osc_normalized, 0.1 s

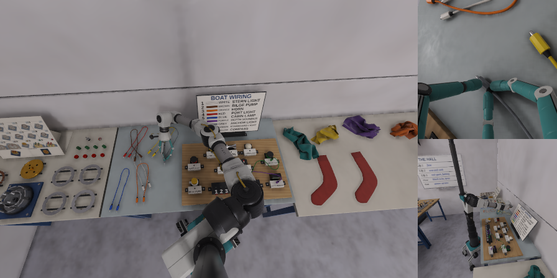R 553 -46 8, -46 43 -78, 57 -53 -63, 12, tips 0 -15 199, 9 6 200, -9 6 200. Base. Camera 34 -44 1105, 38 -27 -89, -59 -81 0

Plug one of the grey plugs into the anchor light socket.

[-0.001, 0.001, 0.003, 0.000, 0.000, 0.000, 1.00, 0.000, 0.000, 0.000, -0.011, -0.005, -0.002, 0.010, -0.005, -0.002, 0.000, 0.000, 0.000]
